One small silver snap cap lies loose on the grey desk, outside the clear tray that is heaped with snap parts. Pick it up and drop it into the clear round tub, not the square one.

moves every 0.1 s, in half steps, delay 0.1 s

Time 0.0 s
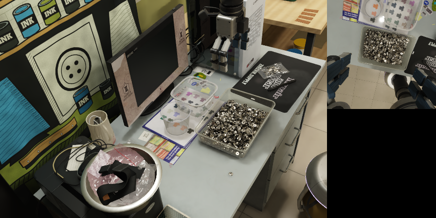C542 R534650465500600500559500581120e606546468

hold
R498502485500496500500
R494504462501488502460
R487516434500478504460
R483530415500472504460
R484546410500468504460
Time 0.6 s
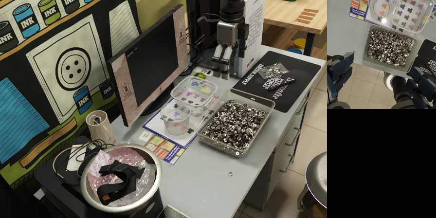C542 R532652455498600500550501587108e605547465

R485556411500466504460
R486566418500466504460
R486572425500468504460
R486580432499468505460
R488584435499466505460
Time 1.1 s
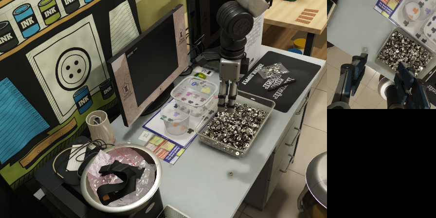C542 R528668434495600500523501597061e598556453

R489586442499466505460
R492590447500468507462
R492594451500468507500
R494596457500468504500
R492598463500466504500
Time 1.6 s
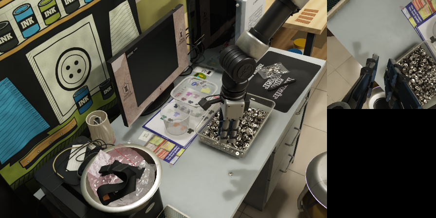C542 R526691420490600498493501600016e591571444

R493602469499466505500
R496594477499470505500
R496582486500474504500
R498562492500480504500
R498546497499486503500
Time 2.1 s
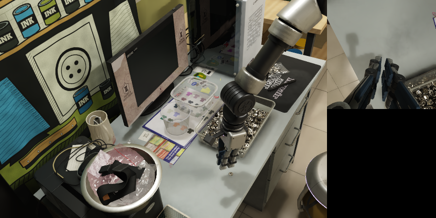C542 R524714413488599496467500594010e585590438

R500526500499492503500
R498512501
hold
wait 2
R502502499
R502508499
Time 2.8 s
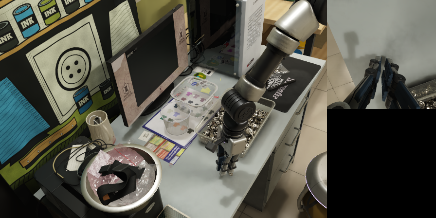C542 R524719413487599495463500593010e584595438

R503512498
R502512499
R502510499
R502512499
R502512499
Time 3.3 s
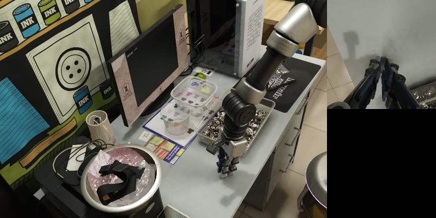C542 R525721413487599495463500593010e584597437

R502512499
R500512500
R501512502
R500512500
R500512500
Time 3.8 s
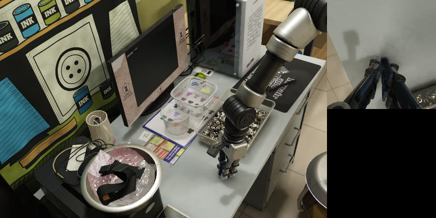C542 R525725413487599495463500593010e583599437

R500512500
R500500500
hold
hold
hold
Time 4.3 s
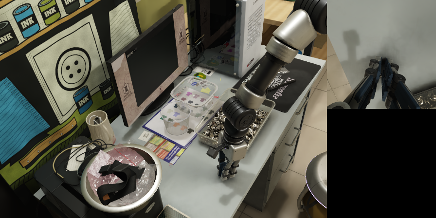C542 R525725413487599495463500593010e583600437

hold
hold
R500502500
R500502500500500500495
R500502500500500500495
R500502500500500500495
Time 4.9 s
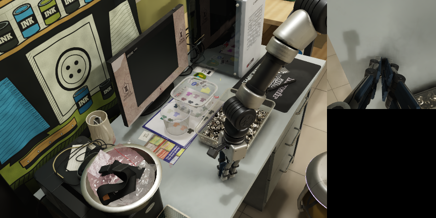C542 R525725413487599495463500593009e583600437

R500502500500500500493
hold
hold
hold
hold
R499482503500502500500
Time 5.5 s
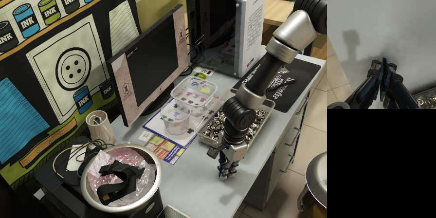C542 R525726413487599495463500593003e583600437

R497462506499504503500
R487436517499508505500
R479426531500512504500
R464422549500514504500
R455428566499514505500
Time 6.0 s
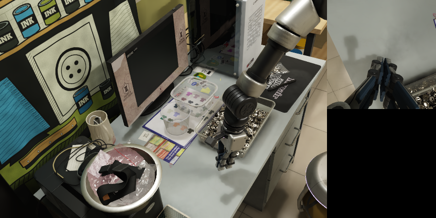C542 R523715416484599495468499595003e584590439

R446438578499514505500
R441450586499516505500
R437462590499516505500
R435468594500516507500
R436476596500514507500
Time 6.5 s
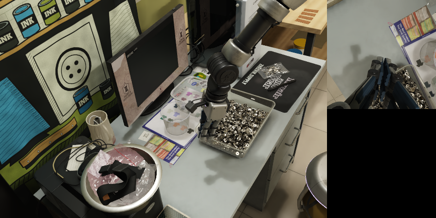C542 R509700436479598496480500598003e583583452

R436482596500514507500
R436490596500516507500
R436496593500516507500
R440504584500514507500
R447510575500512507500
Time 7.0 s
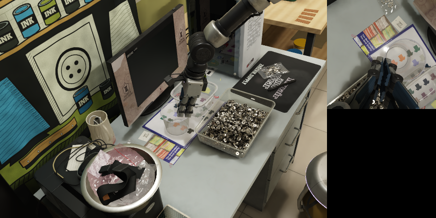C542 R493696460473596498494500600003e579589465

R462518555501510506500
R476520535500508504500
R489514516
hold
hold
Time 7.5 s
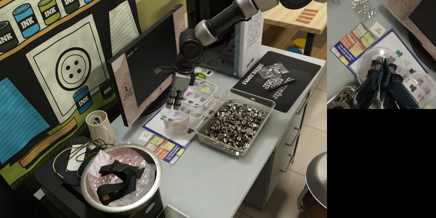C542 R484699473469595500501500600003e577600472

hold
hold
hold
R501522502
R501544502
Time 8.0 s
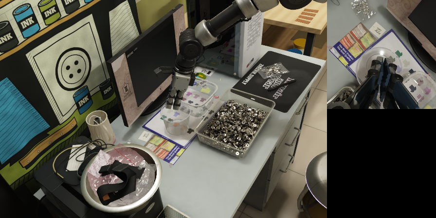C542 R484699473469595500501500600003e577600472

R502560503
R498554501
R503544501
R500530500500500500518
R500514500
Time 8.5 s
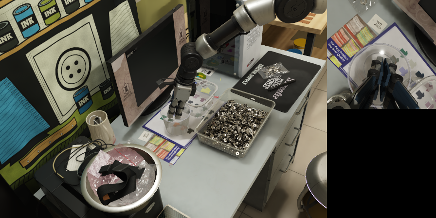C542 R484712473470595500501500600003e576611472

hold
hold
hold
hold
R500496500
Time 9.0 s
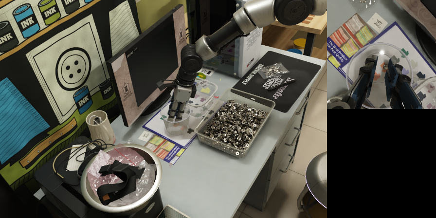C542 R484713473469595500501500600024e576612472

R500478500
R500452500
R504424500
R512408500
R521400500500500500500
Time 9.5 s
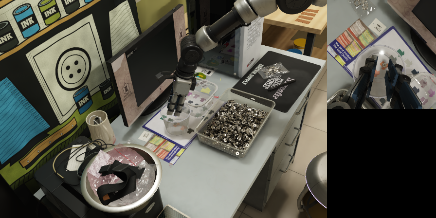C542 R485702473469595500501500600024e576604472

R528404500500500500531
R531424501
R530448499
R519474501
hold
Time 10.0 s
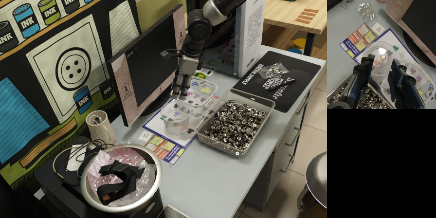C542 R492683473469595500501500600043e582580472

hold
hold
hold
hold
hold
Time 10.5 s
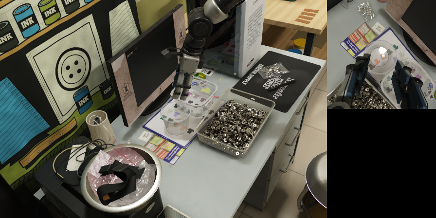C542 R492682473469595500501500600055e582579472

hold
hold
hold
hold
hold
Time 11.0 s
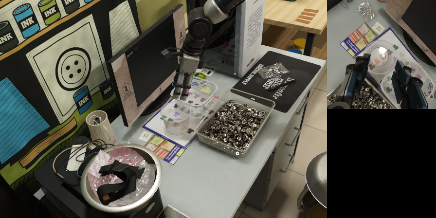C542 R492682473469595500501500600055e582579472

done
